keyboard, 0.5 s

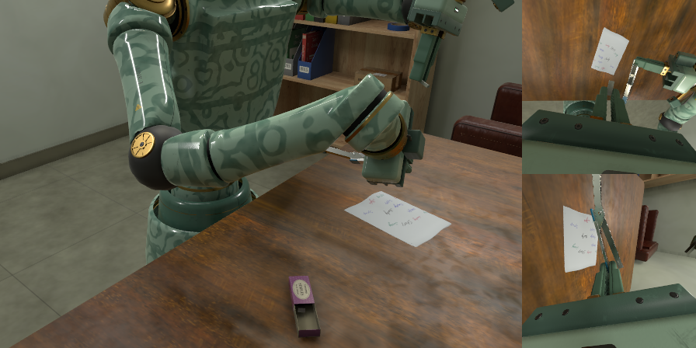R 226 314 658, 49 61 62, 20 -77 60, 4. L 265 202 770, -22 96 -16, -63 -27 -73, 9. Camera 445, 0 45 89, 100 -1 0

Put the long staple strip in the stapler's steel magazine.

R> d15 r19 w28 i27 e10 j1 x3 L> a35 f30 s45 i1 j1 x2
